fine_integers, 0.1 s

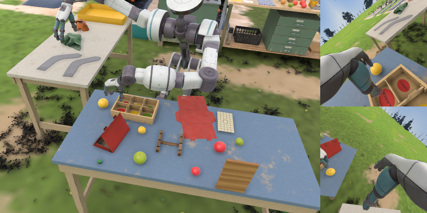R 643 -559 419, 0 0 -100, 100 0 0, 119, tips 21 -14 152, 30 130 154, 6 130 155. L 723 -217 109, 0 -7 -100, -1 100 -7, 56, tips 22 -5 153, 22 -109 154, 8 -54 93. Base. Camera 1735 455 1074, -71 -25 -65, -38 92 6
64288,-55868,41877,-22202,-22206,63,11900,2127,-1355,15192,2995,12958,15361,573,13026,15451,72348,-21725,10935,229,-31359,1084,5648,2170,-474,15315,2158,-10880,15449,849,-5445,9305,0,0,0

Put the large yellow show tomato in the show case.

64287,-55889,41903,-22197,-22206,25,11900,2124,-1353,15192,2996,12954,15362,572,13023,15453,72638,-26443,9315,-38,-31308,1274,4880,2171,-871,15321,2109,-10508,15450,850,-5444,9199,1,-2,-2
